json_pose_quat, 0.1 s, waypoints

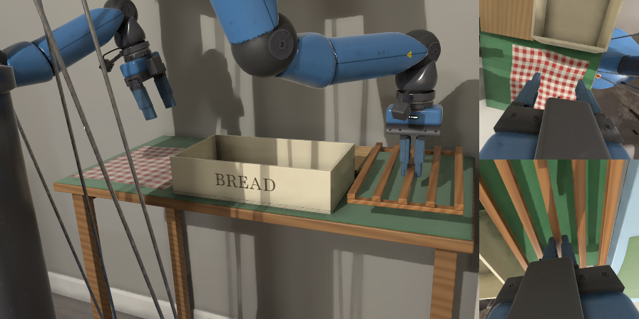R 442 -481 822, 0 0 -100, 3 -100 0, 13. L 418 78 928, 14 -25 -96, -99 0 -14, 71. Base. Camera -455 -566 1124, 85 43 -30, 44 -90 -6
{"right": {"position": [0.442, -0.481, 0.822], "rotation": [0.002, 1.000, 0.016, 0.000], "gripper": 0.013}, "left": {"position": [0.418, 0.078, 0.928], "rotation": [0.037, 0.694, -0.706, 0.138], "gripper": 0.071}, "base": [0.000, 0.000, 0.000]}

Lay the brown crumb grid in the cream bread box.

{"right": {"position": [0.442, -0.466, 0.884], "rotation": [0.002, 1.000, 0.013, 0.001], "gripper": 0.000}, "left": {"position": [0.418, 0.078, 0.929], "rotation": [0.036, 0.698, -0.701, 0.139]}, "base": [0.001, 0.000, 0.000]}
